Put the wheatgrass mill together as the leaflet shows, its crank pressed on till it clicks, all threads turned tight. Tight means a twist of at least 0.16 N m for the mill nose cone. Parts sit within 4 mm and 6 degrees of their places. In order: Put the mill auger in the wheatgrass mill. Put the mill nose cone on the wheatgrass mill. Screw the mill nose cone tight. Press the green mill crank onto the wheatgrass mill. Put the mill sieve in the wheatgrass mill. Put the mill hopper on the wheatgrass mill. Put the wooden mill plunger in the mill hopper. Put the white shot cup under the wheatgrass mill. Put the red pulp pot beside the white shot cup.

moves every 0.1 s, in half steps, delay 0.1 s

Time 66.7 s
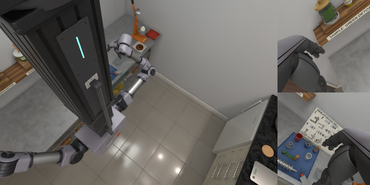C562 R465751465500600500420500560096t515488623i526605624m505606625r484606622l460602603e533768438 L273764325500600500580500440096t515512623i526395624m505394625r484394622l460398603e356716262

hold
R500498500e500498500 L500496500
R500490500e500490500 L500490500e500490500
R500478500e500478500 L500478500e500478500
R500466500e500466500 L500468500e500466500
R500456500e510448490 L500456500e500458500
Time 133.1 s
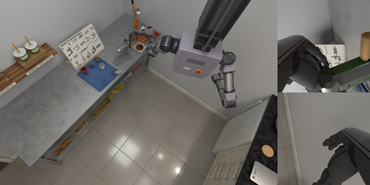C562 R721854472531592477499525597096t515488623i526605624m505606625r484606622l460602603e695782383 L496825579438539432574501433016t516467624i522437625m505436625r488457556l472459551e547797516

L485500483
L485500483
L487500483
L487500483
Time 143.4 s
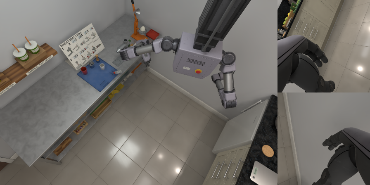C562 R720854472531592477499525597096t515488623i526605624m505606625r484606622l460602603e693782383 L538846519527596507463503593042t515482625i523425625m505425625r489460566l473462559e486764475

B476523500
B467531499
B461538499
B456543499
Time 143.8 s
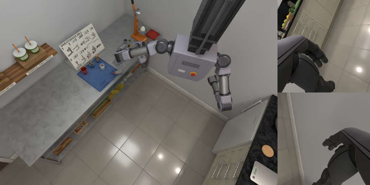C562 R709854464531592477499525597096t515488623i526605624m505606625r484606622l460602603e684782377 L527846511527596507463503593042t515482625i523425625m505425625r489460566l473462559e477765470

B453546499
B450549499
B449550499
B452547499
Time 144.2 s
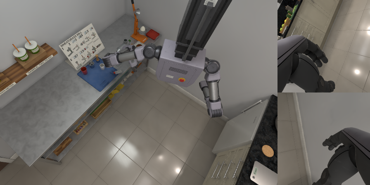C562 R681854448530592477499525597096t515488623i526605624m505606625r484606622l460602603e655782359 L499846495526596507463503593042t515482625i523425625m505425625r489460566l473462559e448765453

B455544499
B460539500
B466533500
B473526500
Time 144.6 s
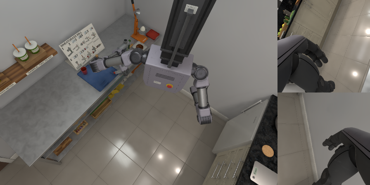C562 R661854436531592477499525597096t515488623i526605624m505606625r484606622l460602603e634782347 L479846484526596507463503593042t515482625i523425625m505425625r489460566l473462559e427764441

B481519499
B490510500
hold
hold
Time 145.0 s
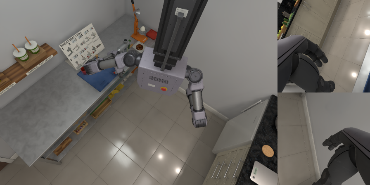C562 R655854432531592477499525597096t515488623i526605624m505606625r484606622l460602603e628782343 L473846480527596507463503593042t515482625i523425625m505425625r489460566l473462559e421764437

hold
hold
hold
L497500503t500499500
L478500518t500496500i500504500m500504500
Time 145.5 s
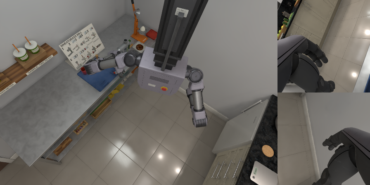C562 R655854432531592477500525597096t515488623i526605624m505606625r484606622l460602603e628782344 L474846480527596507463503593042t515482625i523425625m505425625r489460566l473462559e421764437

L452500533t500495500i500505500m500505500
L428498552t500498500i500502500m500502500
L418498560t500488498i500505499m500505499r500500499l500500499
L427498554t500499500i500502500m500502500r500500501l500500501
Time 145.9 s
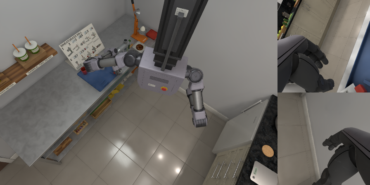C562 R655854432531592477499525597096t515488623i526605624m505606625r484606622l460602603e628782343 L461846490527596507463503593031t515475624i523430625m505430625r489460566l473462559e420762443

L447500540500500502500t500495499i500504499m500503499r500501500l500500501
L471500520t500504500i500499500m500499500r500500501
hold
hold
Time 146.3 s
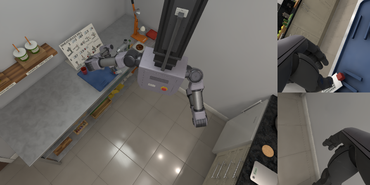C562 R655854432531592477499525597096t515488623i526605624m505606625r484606622l460602603e628782343 L453846495526596507463503593029t515475624i522431625m505431625r489460566l473462560e422764446

L500500498500500500500t500501501
hold
L500500500
L502504500
